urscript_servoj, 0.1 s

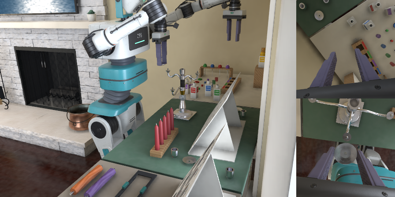R joints 117 -11 -85 103 -64 83 114, 215 118 1080, 1 0 -100, 0 -100 0, 55. L joints 123 51 -112 54 -76 106 -111, 519 481 1159, 0 0 -100, -92 39 0, 46. Torso joints 399. Base. Camera 857 -1291 1426, -44 83 -34, 89 45 -5
servoj([2.0500, -0.1868, -1.4861, 1.8009, -1.1192, 1.4571, 1.9814]) # right
rq_move(145) # right
servoj([2.1479, 0.8834, -1.9488, 0.9446, -1.3269, 1.8423, -1.9442]) # left
rq_move(163) # left
set_torso([0.399])
set_base([0.000, 0.000, 0.0000])

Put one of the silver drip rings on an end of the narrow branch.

servoj([2.0459, -0.1841, -1.4910, 1.7963, -1.1225, 1.4576, 1.9724]) # right
rq_move(161) # right
set_base([0.000, 0.000, 0.0001])
